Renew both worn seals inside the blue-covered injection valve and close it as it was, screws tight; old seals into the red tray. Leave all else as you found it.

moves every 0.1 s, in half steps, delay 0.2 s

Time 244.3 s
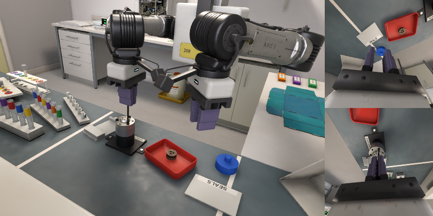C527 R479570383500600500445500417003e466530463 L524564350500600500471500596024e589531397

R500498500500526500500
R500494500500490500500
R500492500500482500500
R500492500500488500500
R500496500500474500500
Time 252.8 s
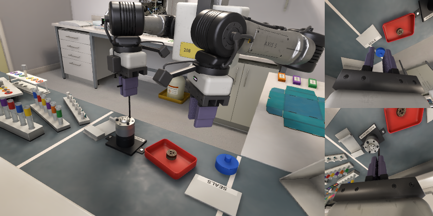C527 R480563383504600495563493423003e462528465 L522564352495600498476500597024e592531397

R516486508476480475500 L471490537498526527500
R516488508476480475500e455522527 L471488537499526527500
R516490508477482474500e456524530 L470490539500526525500
R516490509478482472500 L470490539502526526500
R516490509480480470500 L470490539504526527500
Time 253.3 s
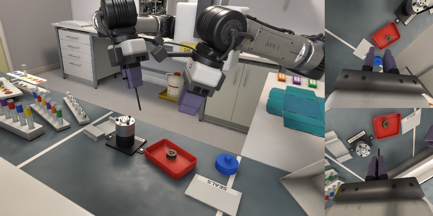C527 R484559385527593476570464439003e448532473 L514561362472596500499500600024e599535396

R516494509480480470500 L470494539504528527500
R516492509482482473500 L470492541504526527500
R512496508485484476500 L468492540506526525500
R509496505491490482500 L467494542509526524500
R505496504495494490500 L467494542509526524500
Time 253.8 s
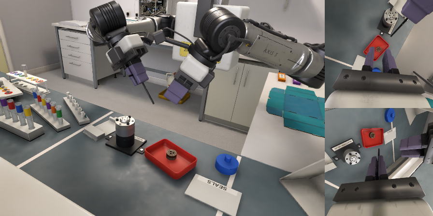C527 R488556388554577467566436460003e440542478 L507559372451587511523501597024e602541396

L467498542510524522500
L466502539510522520500
L463512534506514515500
L463520528504506508500e480514502
L475522517501502503500
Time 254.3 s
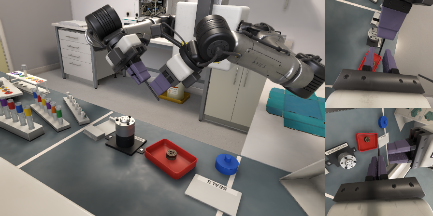C527 R490556388563570467562429467003e439546479 L498558383439573530544500590024e599548397

L489518507500502500500
L497510501500502500500
L500504500
hold
L500500500500500500476
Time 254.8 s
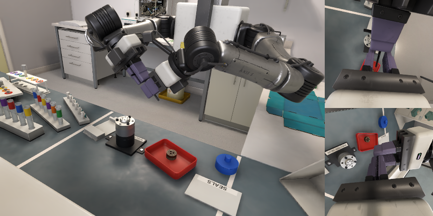C527 R490556388562571467562429467003e439546479 L492562387438571533547500588024e596551397

hold
hold
hold
hold
hold
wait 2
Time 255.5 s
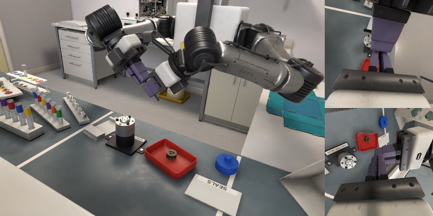C527 R490556388562571467562429467003e439546479 L492562387438571533547500588004e596551397

hold
hold
R500500500500500500517
hold
hold
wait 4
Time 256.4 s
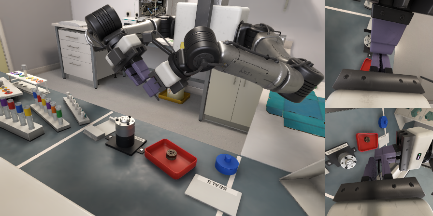C527 R490556388563571467562429467020e439546479 L492562387438571533547500588003e596551397

hold
R490490505
R480478510500500500540
R465466518501500503540
R456464525503500505540
R437472538505500510540e464468532
R418486551510500516540
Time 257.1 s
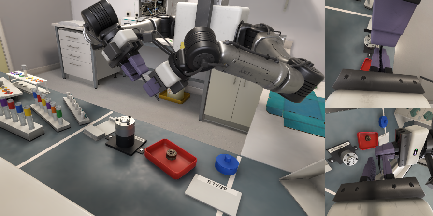C527 R486552390562571467563430466020e437544481 L493562387438571533547500588003e596551397

R405494559511500523537
R403498563513500525500
R401504564515500526500 L496504501499494497500
R401506564517500526500 L490506505497488495500
R401508564516500528500e469474551 L480508510495480490500
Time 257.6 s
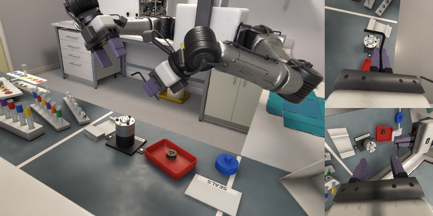C527 R465548404550582473573443461060e427537492 L492562387438571533547500588003e595552397

R400506566516500528500e470474553 L472510516494474485500
R398506566516500528500e473480550 L467514517495468484500
R398508566516500528500e476482549 L467516518495466482500
R401508564516500528500 L468516519495466482500
R403508565516500528500 L468516519496466480500
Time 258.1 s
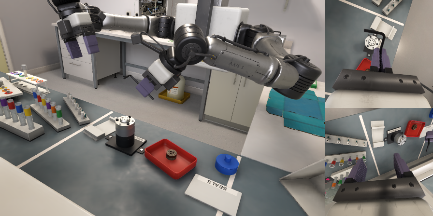C527 R438550421528595485584468455070e419532505 L487565390440578519529500596003e592548397

R409506559514500528500 L468518519498464480500
R422506550513500525500 L468518519498464480500
R446504535510500516500 L468520521500466481500
R468502521506500508500 L468520521502466480500
R484502510 L468522521504464480500e439480518
